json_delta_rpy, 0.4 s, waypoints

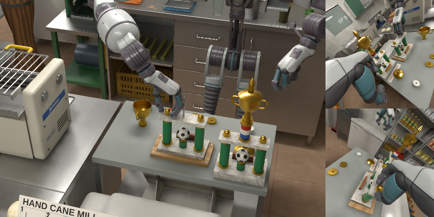R 715 -147 195, 0 0 -100, 8 100 0, 26, tips 21 35 153, 34 81 154, 9 81 154. L 578 271 284, -1 0 -100, -86 51 1, 29, tips 24 -24 133, 24 -92 135, 9 -54 93. Base. Camera 2157 236 1273, -78 -22 -58, -27 96 0

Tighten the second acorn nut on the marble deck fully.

{"right": {"position": {"x": 0.7, "y": -0.5, "z": -1.0}, "rotation": {"roll": -0.2, "pitch": -0.4, "yaw": -2.0}, "grip": 0.14, "thumb": {"thumb_x": 0.6, "thumb_y": 8.9, "thumb_z": -2.4}, "index": {"index_x": -0.4, "index_y": -4.3, "index_z": -0.9}, "middle": {"middle_x": 0.5, "middle_y": -5.7, "middle_z": -1.4}}, "left": {"position": {"x": 0.7, "y": 0.2, "z": -0.4}, "thumb": {"thumb_x": 0.0, "thumb_y": 0.7, "thumb_z": 0.5}, "index": {"index_x": -0.1, "index_y": 0.0, "index_z": -0.1}, "middle": {"middle_x": 0.0, "middle_y": -0.2, "middle_z": -0.3}}, "base": {"forward": -0.2, "left": 0.1, "turn_left": 0.0}}
